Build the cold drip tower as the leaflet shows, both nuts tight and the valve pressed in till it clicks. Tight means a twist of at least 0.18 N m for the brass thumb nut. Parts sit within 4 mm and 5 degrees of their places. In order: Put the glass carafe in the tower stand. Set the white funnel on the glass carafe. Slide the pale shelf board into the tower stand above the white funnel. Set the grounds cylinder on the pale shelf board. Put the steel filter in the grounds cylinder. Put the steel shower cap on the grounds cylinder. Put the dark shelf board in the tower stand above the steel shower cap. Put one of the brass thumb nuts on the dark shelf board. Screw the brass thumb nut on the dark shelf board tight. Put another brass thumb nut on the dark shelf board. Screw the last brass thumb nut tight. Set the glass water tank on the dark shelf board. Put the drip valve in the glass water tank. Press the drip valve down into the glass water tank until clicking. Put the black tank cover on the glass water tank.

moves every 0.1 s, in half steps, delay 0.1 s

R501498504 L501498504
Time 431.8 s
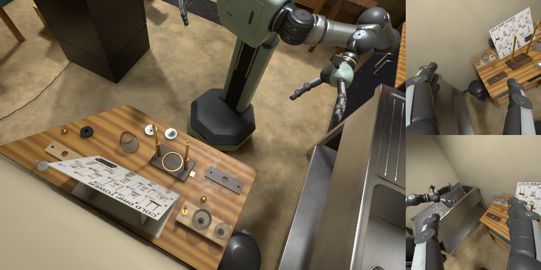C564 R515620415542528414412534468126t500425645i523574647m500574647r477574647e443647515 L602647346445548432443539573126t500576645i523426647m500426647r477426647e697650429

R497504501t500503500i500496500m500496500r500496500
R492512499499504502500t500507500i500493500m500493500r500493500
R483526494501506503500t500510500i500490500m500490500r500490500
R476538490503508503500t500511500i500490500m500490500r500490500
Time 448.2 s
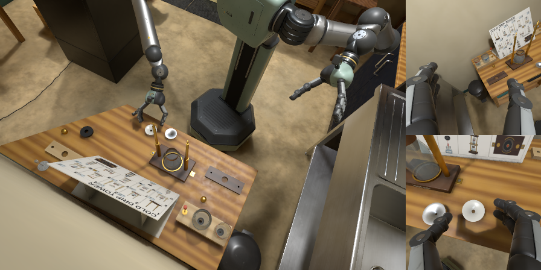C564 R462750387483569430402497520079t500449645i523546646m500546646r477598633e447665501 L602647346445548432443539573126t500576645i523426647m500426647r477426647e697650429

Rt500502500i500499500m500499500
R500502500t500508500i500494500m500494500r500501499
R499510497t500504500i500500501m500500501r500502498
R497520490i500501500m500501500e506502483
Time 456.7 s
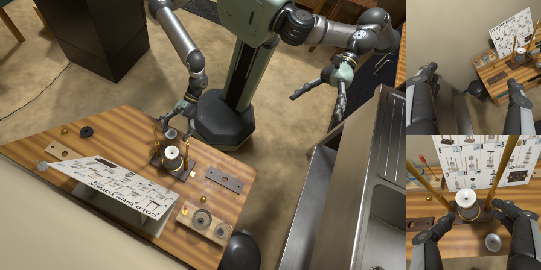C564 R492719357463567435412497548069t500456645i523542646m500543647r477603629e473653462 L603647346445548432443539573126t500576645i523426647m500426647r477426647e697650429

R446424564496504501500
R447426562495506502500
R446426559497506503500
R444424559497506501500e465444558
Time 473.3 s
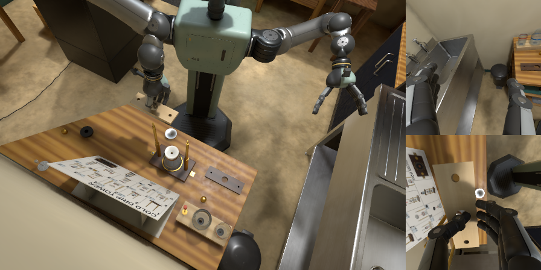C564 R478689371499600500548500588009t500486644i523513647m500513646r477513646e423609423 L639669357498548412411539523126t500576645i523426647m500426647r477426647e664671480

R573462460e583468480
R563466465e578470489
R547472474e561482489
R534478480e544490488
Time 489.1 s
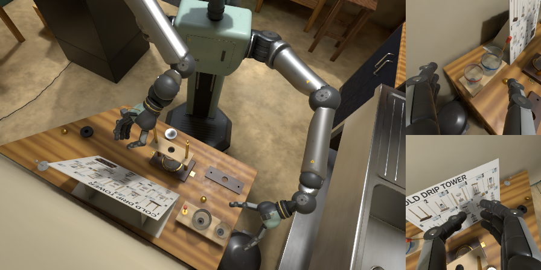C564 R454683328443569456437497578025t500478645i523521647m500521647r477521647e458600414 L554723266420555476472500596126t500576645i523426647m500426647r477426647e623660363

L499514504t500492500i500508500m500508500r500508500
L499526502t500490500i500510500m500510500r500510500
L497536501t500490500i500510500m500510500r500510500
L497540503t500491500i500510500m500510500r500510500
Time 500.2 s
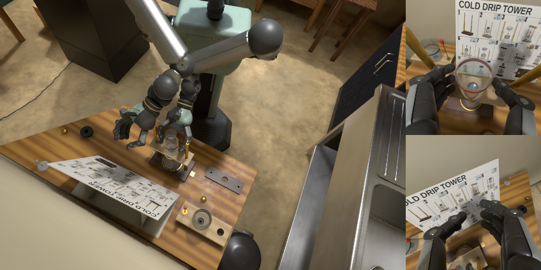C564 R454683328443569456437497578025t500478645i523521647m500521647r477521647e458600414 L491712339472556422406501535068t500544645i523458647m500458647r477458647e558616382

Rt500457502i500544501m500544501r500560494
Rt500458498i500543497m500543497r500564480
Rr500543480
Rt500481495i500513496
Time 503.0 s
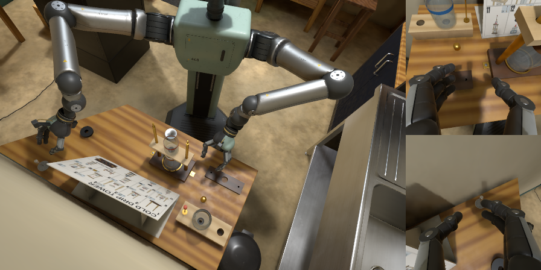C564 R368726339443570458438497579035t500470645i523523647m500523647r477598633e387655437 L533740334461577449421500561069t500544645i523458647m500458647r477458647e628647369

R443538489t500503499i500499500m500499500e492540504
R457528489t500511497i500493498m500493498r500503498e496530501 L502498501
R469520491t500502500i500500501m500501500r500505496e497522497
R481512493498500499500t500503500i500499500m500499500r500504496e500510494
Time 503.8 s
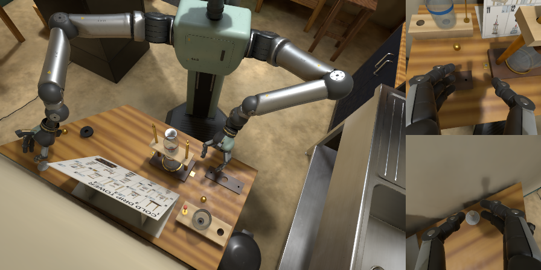C564 R351737336442570457439497579029t500476645i523522646m500522646r477600632e385666439 L533740334461577449421500561069t500544645i523458647m500458647r477458647e628647369

hold
Rr500503497
hold
Rr500501499
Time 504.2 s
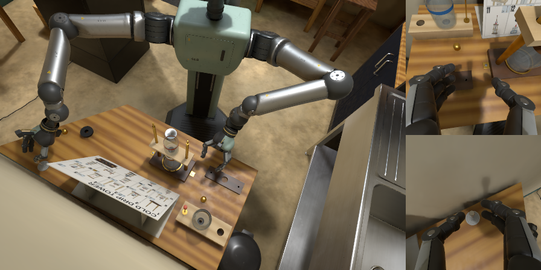C564 R351737336442570457439497579030t500475645i523523646m500523646r477602630e385666439 L533740334461577449421500561069t500544645i523458647m500458647r477458647e628647369

hold
R506496502
hold
R506496500
R504496501
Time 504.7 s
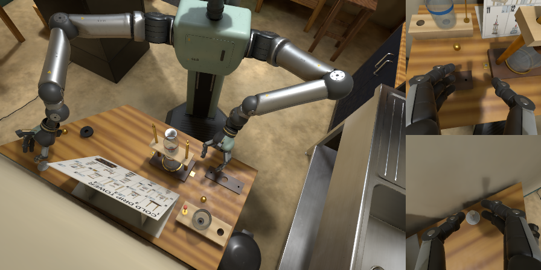C564 R351737336442570457439497579030t500475645i523523646m500523646r477603629e385666439 L533740334461577449421500561069t500544645i523458647m500458647r477458647e628647369

hold
hold
R501506498
R500516494
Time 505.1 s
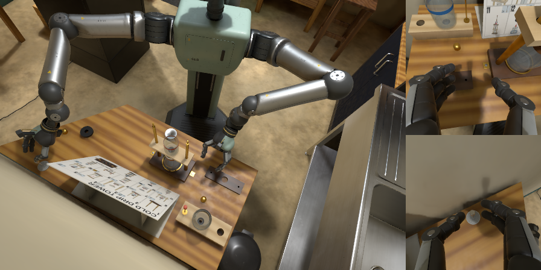C564 R352737336442570457439498579030t500475645i523523646m500523646r477603629e385666439 L533740334461577449421500561069t500544645i523458647m500458647r477458647e628647369

R496528492
R493536491e502518482
R491536490
R492528493
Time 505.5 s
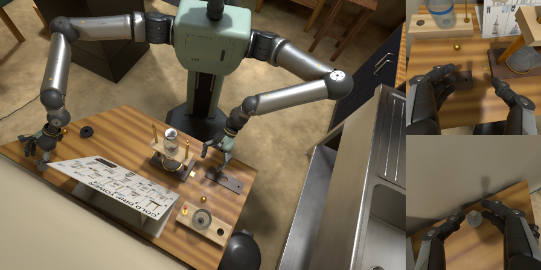C564 R350745334442570458439497579030t500475645i523523646m500523646r477603629e385668436 L533740334461577449421500561069t500544645i523458647m500458647r477458647e628647369

R496514494
R498508499
hold
hold
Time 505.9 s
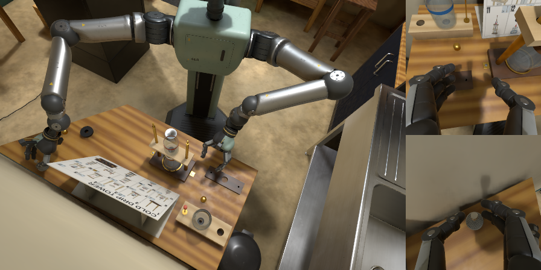C564 R349748333442570457439497579030t500475645i523523646m500523646r477603629e385669434 L533740334461577449421500561069t500544645i523458647m500458647r477458647e628647369

hold
R503498503
R504500506
R504500506
R504500506
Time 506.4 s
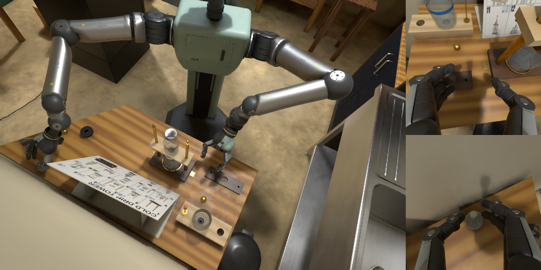C564 R349749333442570457439497579030t500475645i523523646m500523646r477603629e385670434 L533740334461577449421500561069t500544645i523458647m500458647r477458647e628647369

hold
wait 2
Rt500503500i500497500m500497500
R502496501498502499500t500504500i500496500m500495500
Rt500504500i500496500
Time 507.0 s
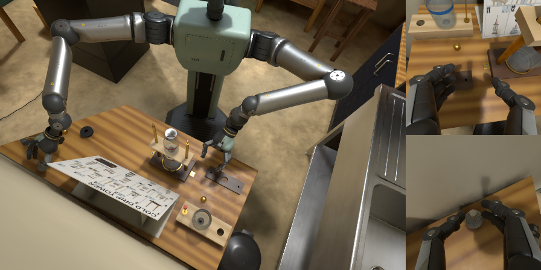C564 R349749334442570457439497579029t500476645i523522646m500523647r477603629e385670435 L533740334461577449421500561069t500544645i523458647m500458647r477458647e628647369

R503496503500500500500t500504500i500496500m500495500
R503498503502498501500t500504500i500496500m500495500
Rt500504500i500496500m500495500
Rt500504500i500496500m500495500
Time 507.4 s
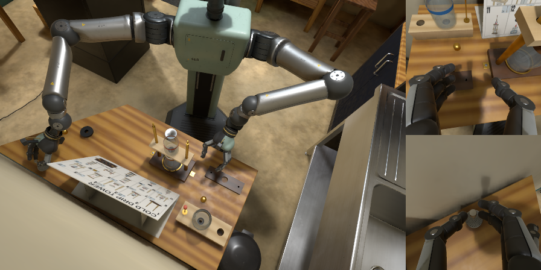C564 R349749334442570457439498579017t500481645i523517646m500516647r477603629e385670435 L533740334461577449421500561069t500544645i523458647m500458647r477458647e628647369

Rt500504500i500496500m500495500
R502496501t500504500i500496500m500496500
Rt500504500i500496500m500499500
R502494501t500502499i500499500m500497499r500499501
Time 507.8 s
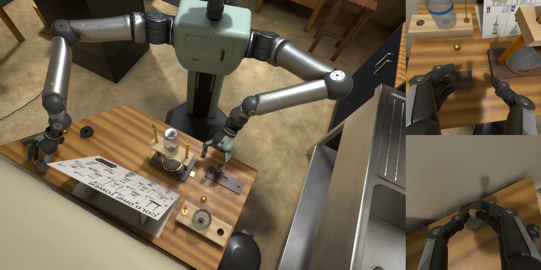C564 R349749334442570457439497579011t500484645i523512646m500512647r477603629e385670435 L533740334461577449421500561069t500544645i523458647m500458647r477458647e628647369

R501486503t500505498i500498499m500494498r500494505
R503476503i500498498m500493497
R509460505499498502500t500507498i500496499m500492497r500494505
R521444507499496502500i500497499m500492497r500494505
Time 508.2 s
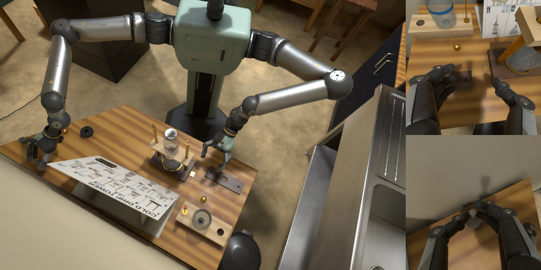C564 R350746334442570457438497579009t500485645i523510645m500512647r477598633e385669435 L533740334461577449421500561069t500544645i523458647m500458647r477458647e628647369

R540436512500494500500r500494505
R558432516500492500500i500498500m500491497r500493505
R572430518500492500500t500507497i500498499m500490496r500493504
R582432520500494500500t500508497i500498499m500489496r500496503
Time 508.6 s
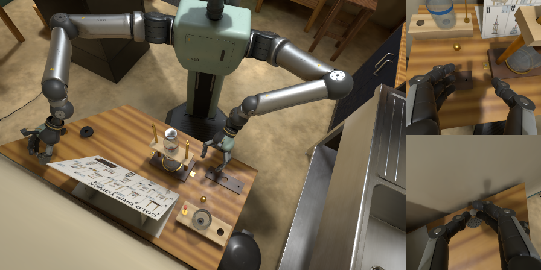C564 R359732336444569454434497575008t500486645i523507645m500512647r477591639e384667441 L533740334461577449421500561069t500544645i523458647m500458647r477458647e628647369

R589434518500496500500i500498499r500495503
R590438516502494501500r500495503e508468475
R591440512502494501500m500488496r500498501e513458469
R594442509500494500500r500498501e519444462
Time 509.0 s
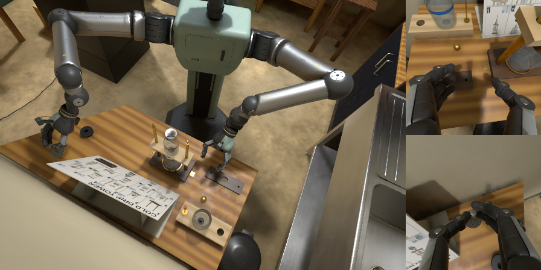C564 R378719340447569451431497572008t500487644i523505644m500513647r477585642e385663440 L533740334461577449421500561069t500544645i523458647m500458647r477458647e628647369

R595442505500494500500e529420459
R594444503503494499500e542398459
R597444500503496499500e551396456
R596446497502496501500t500508497i500499500r500498501e557404456
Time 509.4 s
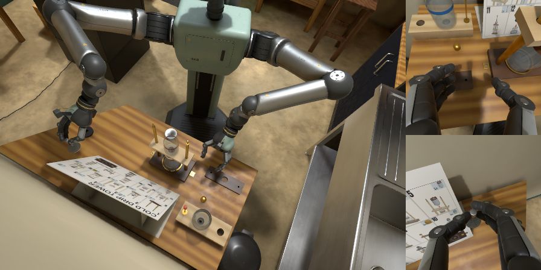C564 R398707340449569449427498569008t500487644i523505644m500512648r477584643e390647434 L533740334461577449421501561069t500544645i523458647m500458647r477458647e628647369

R596448491502494501500e568406458
R598452487500494500500e578402464
R596454485500494500500e583412467
R597456483501494498500m500487495r500499500e586424471
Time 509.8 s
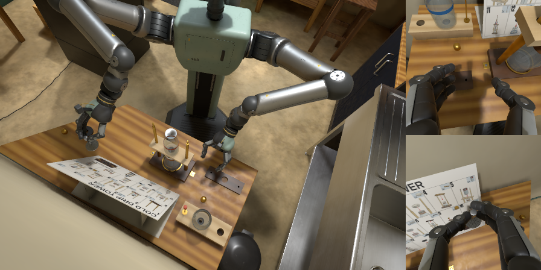C564 R419696337451569447425497566008t500487644i523504644m500513648r477582643e405626425 L533740334461577449421500561069t500544645i523458647m500458647r477458647e628647369

R598458481501494498500e586436472
R599458483500492500500r500498501e581450473
R598460485500492500500r500497501e577462474
R601462488500494500500e588456484
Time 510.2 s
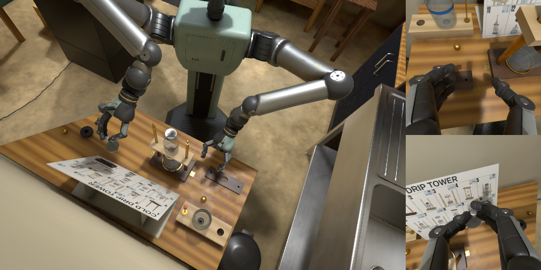C564 R440687333454569445422497562008t500487644i523504644m500512648r477581644e423611419 L533740334461577449421500561069t500544645i523458647m500458647r477458647e627647369

R599466496500494500500e586460490
R602468504500492500500e575470490
R601474514501492498500e578470500
R600480522501492498500e583468512
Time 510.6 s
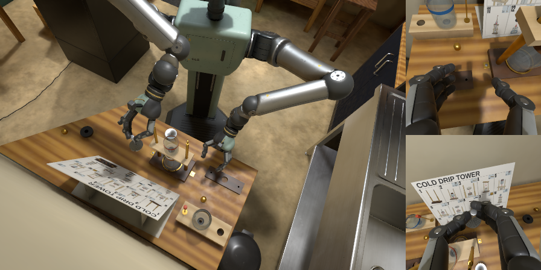C564 R463680332456569442419497558008t500487644i523504644m500512648r477578645e441602417 L533740334461577449421500561069t500544645i523458647m500458647r477458647e628647369

R596490533500492500500e575476511
R587500541500494500500
R577510541501494498500
R560516540
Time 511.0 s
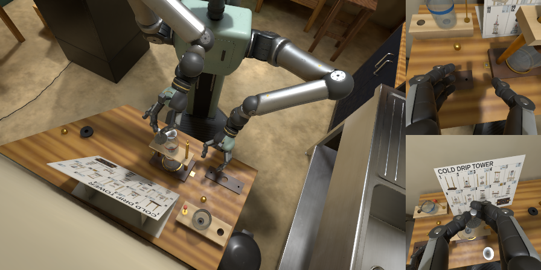C564 R484679339459569440416497554008t500487644i523504644m500512648r477578645e458597419 L533740334461577449421500561069t500544645i523458647m500458647r477458647e628647369

R543518534500496500500
R533516528
R521512520
R511506512
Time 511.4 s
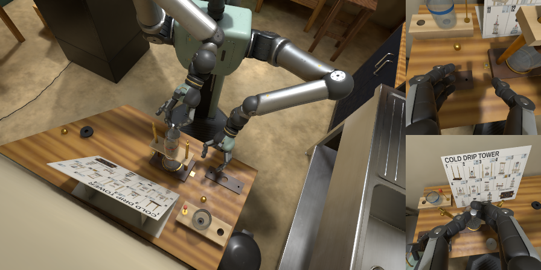C564 R493683345461569439415497552008t500487644i523504644m500512648r477578645e465596419 L533740334461577449421500561069t500544645i523458647m500458647r477458647e628647369

R504502508m500486494r500499500
R501500504
hold
hold
hold
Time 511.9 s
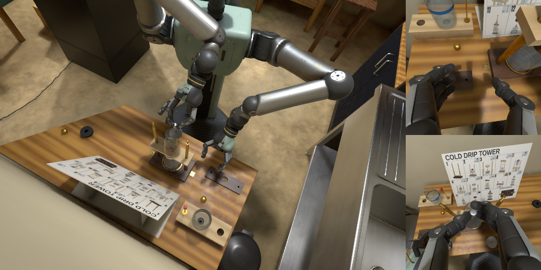C564 R494683346461569439415497552008t500487644i523504644m500512648r477577645e467596418 L533740334461577449421500561069t500544645i523458647m500458647r477458647e628647369

hold
R495500502
hold
hold
R497498503
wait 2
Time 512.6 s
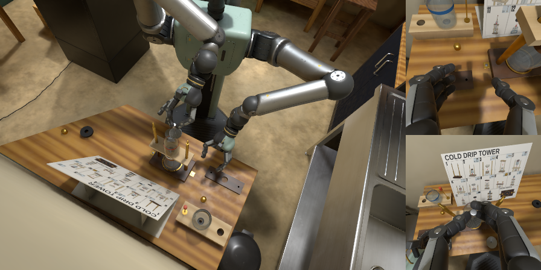C564 R494684346461569439415497552008t500487644i523504644m500512648r477577645e466596418 L533740334461577449421500561069t500544645i523458647m500458647r477458647e628647369

R495498496
R492500487501500503500t500507498
R489504477504500506500
R487506470506500506500
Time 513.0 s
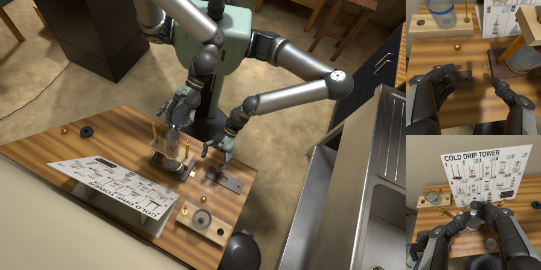C564 R493684344460569440415496552008t500487645i523504644m500512647r477577645e466597418 L533740334461577449421500561069t500544645i523458647m500458647r477458647e628647369

R487512476
R491516489e504508489
R494518498e508506490
R497518501
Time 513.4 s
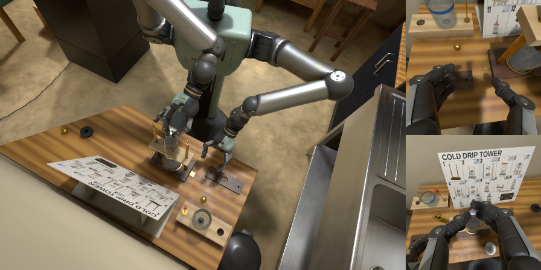C564 R491687339458570442415492552008t500487645i523504644m500512647r477577645e467599414 L533740333461577449421500561069t500544645i523458647m500458647r477458647e628648369

R499524502
R499530502
R499534502
R499538504
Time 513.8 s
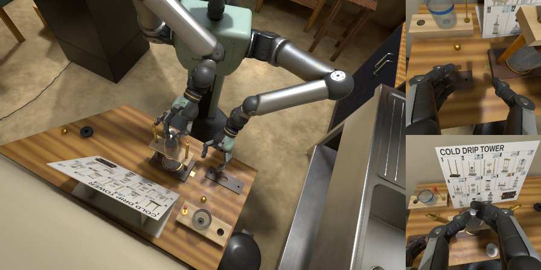C564 R491693339458570442415492552008t500487645i523504644m500512647r477577645e468600411 L533740334461577449421500561069t500544645i523458647m500458647r477458647e628647369

R499534504
R499528504
R497520503
R497512503
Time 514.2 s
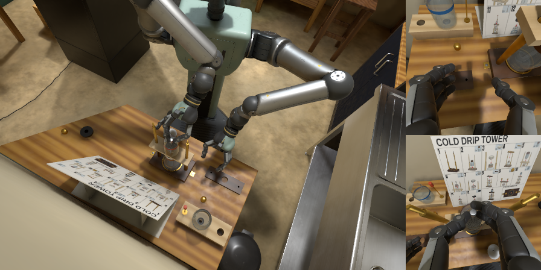C564 R491700339458570442415492552008t500487645i523504644m500512647r477577645e470603407 L533740334461577449421500561069t500544645i523458647m500458647r477458647e628647369

R497504501
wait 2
Rt500506498m500488495
Rt500503499m500495498
Rt500499500m500501500
Ri500501500
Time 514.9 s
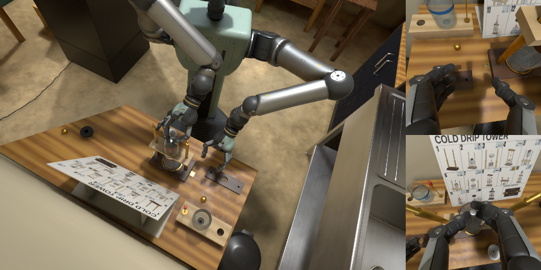C564 R491702339458570442415492552009t500486645i523504644m500513648r477577645e470604406 L533740334461577449421500561069t500544645i523458647m500458647r477458647e628647369

Rt500499500i500502500
Rt500499500m500500499
Rt500497500i500505501m500502500r500503499
Rt500492500i500508501m500506500r500508496
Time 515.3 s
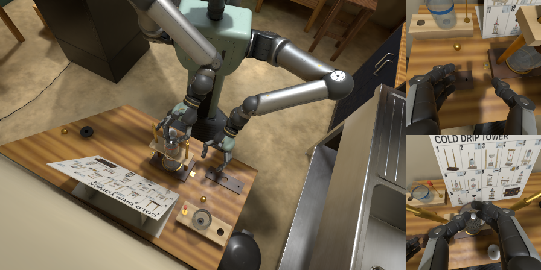C564 R490701339458570442415492552010t500486645i523506644m500513647r477577645e470604406 L533740334461577449421500561069t500544645i523458647m500458647r477458647e628647369

Rt500492500i500510502m500505500r500513493
Rt500492500i500508502r500514492
Rt500492500i500506502m500504500r500516490
R502494505m500504500r500513491
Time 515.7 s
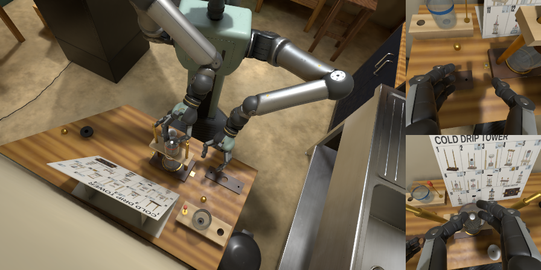C564 R490701339458570442415492552017t500481644i523515646m500516646r477591638e470604406 L533740334461576449421500561069t500544645i523458647m500458647r477458647e628647369

R505482510500498500500t500493501
R504466512500496500500m500504500r500504496
R504450514501494498500t500501501m500501501
R494436504501490498500t500502500i500498500m500498500r500501499e460476541
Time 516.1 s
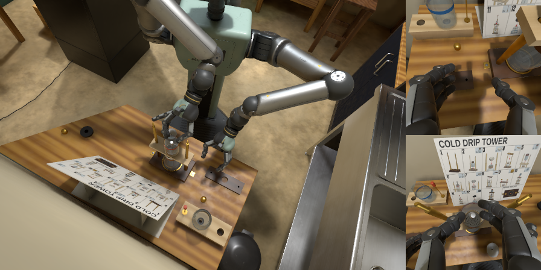C564 R492696340460570441414492550026t500475645i523517647m500519646r477601630e469602408 L533740333461577449421500561069t500544645i523458647m500458647r477458647e628647369

R479430493501488498500t500507498i500496498m500494498r500497503e446478545
R465438484501488496500t500502500i500501500m500499500r500501499e435488535
R454454480501486496500i500501500m500499500r500501499
R438478477501486496500t500503500i500499500m500498500r500499500
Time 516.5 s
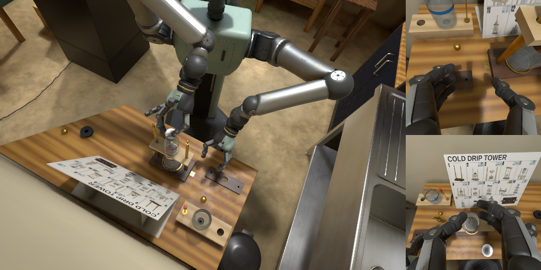C564 R487683338467571438409494542019t500479644i523516646m500516646r477601631e458598417 L533740334461576449421500561069t500544645i523458647m500458647r477458647e628648369

R426498476499486496500t500501500i500502500m500501500r500501499
R415516481499486496500e387544497
R406530484501486498500e376560497
R402540489501486498500e372576502
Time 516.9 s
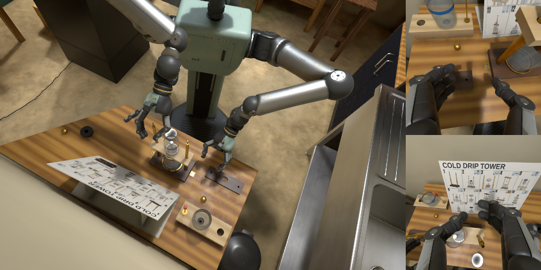C564 R471684333476573436405496532019t500480644i523518646m500517646r477602629e437603420 L533740334461576449421500561069t500544645i523458647m500458647r477458647e628648369

R406542495501486496500e378580517
R412544497501486496500e390586525
R416542498499488497500e404590528
R427538498499490497500e420584529
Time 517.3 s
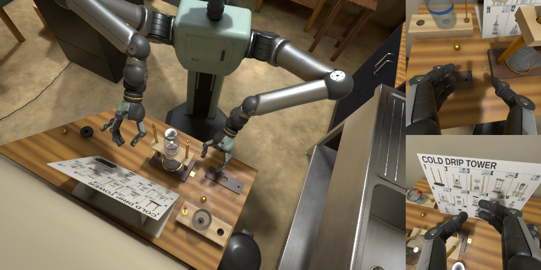C564 R450694331484574434402498521020t500480644i523518646m500517646r477602629e410620424 L533740334461577449421500561069t500544645i523458647m500458647r477458647e628648369

R437532497501490498500e436580526
R449524499500492500500e454564522
R462518500500496500500
R477510500500496500500
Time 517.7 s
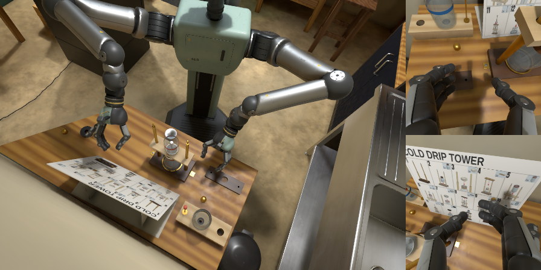C564 R437701331490574434401499515020t500480644i523518646m500518646r477602629e395637430 L533740334461577449421500561069t500544645i523458647m500458647r477458647e628647369

R487506502
hold
hold
hold
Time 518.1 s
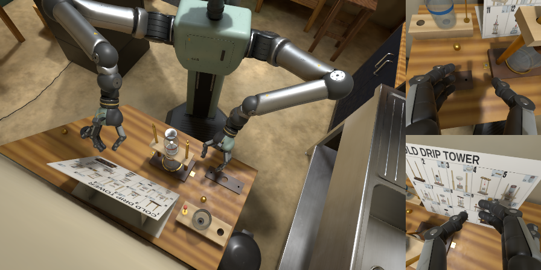C564 R435702331491574434401499513020t500480644i523518646m500518646r477602629e393641433 L533740334461577449421500561069t500544645i523458647m500458647r477458647e628647369

hold
hold
R504498501
hold
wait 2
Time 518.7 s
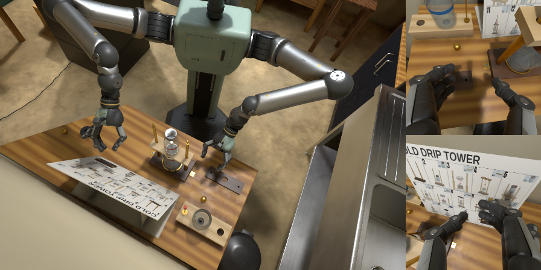C564 R435702331491574434401499514020t500480644i523518646m500518646r477602629e393640433 L533740334461577449421500561069t500544645i523458647m500458647r477458647e628647369

Lt500502500i500498500m500498500r500496500
Lt500510503i500491502m500491502r500486500
Lt500519503i500479502m500480502r500461496
Lt500527500i500474500m500474500r500450487
Lt500524498i500480499
Lt500516497i500487498m500486498r500477487
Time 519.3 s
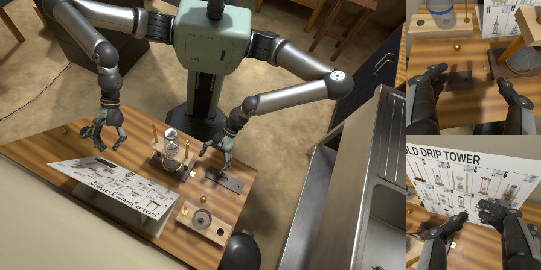C564 R435702331491574434401499514020t500480644i523518646m500518646r477602629e393640433 L533740334461577449421500561103t500560648i523439649m500440649r477424644e628647369

Lr500488491
Lt500503499i500497499
Lr500495496
R503494503 L501496503
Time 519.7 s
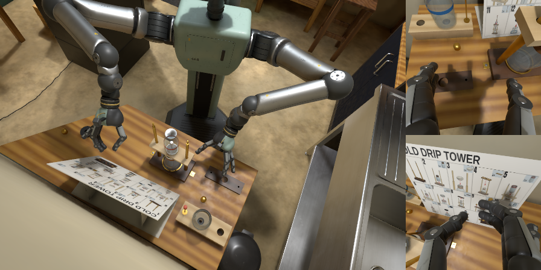C564 R435702331491574434401499514020t500480644i523518646m500518646r477602629e393640433 L533740334461577449421500561126t500575645i523426647m500426647r477400631e628647369

R503486503e501488498 L501488503e502488501
R501476503e501476498 L502476501e502476501
R501466503e501466496 L502466501e500468500
R501456503e501460496 L501458503e502462501
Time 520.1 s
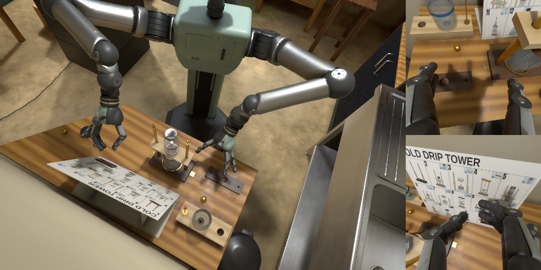C564 R435700331491574434401499513020t500480644i523518646m500518646r477602629e393638433 L533737334461577449421500561126t500576645i523426647m500426647r477397629e628645369

R502446501e503456497 L501448503e501454503
R502448501e503458499 L501448503e501456503
R501458503e501462498 L499458502e500462500
R501462503e501462496 L499462502e500464500
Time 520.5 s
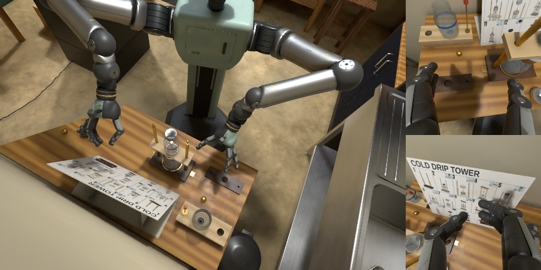C564 R435689331491574434401499513020t500480644i523518646m500518646r477602629e393629433 L533727334461576449421500561126t500576645i523426647m500426647r477397629e628635369

R501464503e501464496 L502464501e500464500
R501462503e501464496 L502464501e502466501
R501466503e499466496 L501466503e501468498
R501462503e499462496 L501464503e501464498
